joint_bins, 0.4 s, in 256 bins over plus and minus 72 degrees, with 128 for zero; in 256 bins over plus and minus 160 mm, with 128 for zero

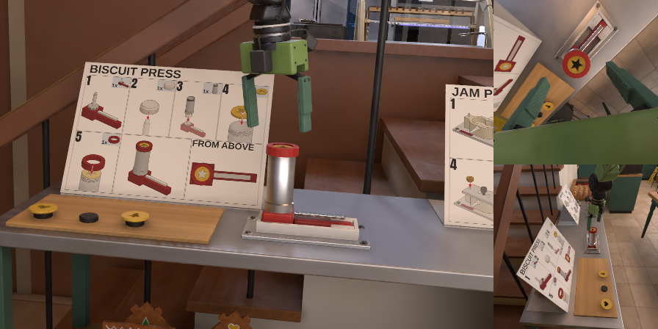R joints 3 50 90 0 32 149, 980 -47 204, 14 0 -99, 46 -89 7, 104. Torso joints 812. Base. Camera 501 -1031 373, 39 90 -22, 92 -38 5

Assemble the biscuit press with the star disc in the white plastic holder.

128 119 149 126 91 130 255 128 128 128 128
